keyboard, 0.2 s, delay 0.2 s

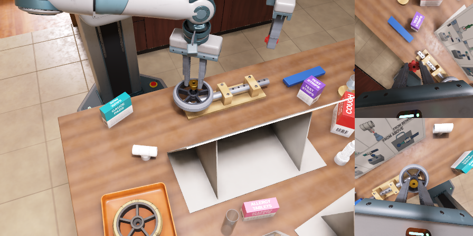R 48 677 635, 1 100 0, -95 1 30, 29. L 288 623 760, 0 100 0, -25 0 -97, 35. Camera 806, 0 80 60, 100 0 0

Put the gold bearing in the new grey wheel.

R> f11 x10 L> x10
